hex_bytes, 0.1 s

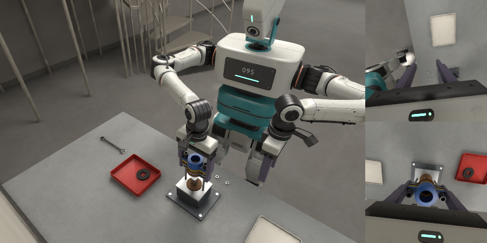R 47 660 540, 0 100 0, -78 0 62, 100. L 287 632 515, 0 100 -1, -61 0 -79, 68. Base. Camera 1671, 0 63 78, 100 -1 0

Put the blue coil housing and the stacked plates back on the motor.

7FD80281E8008008004C6800800800800800800780800800800
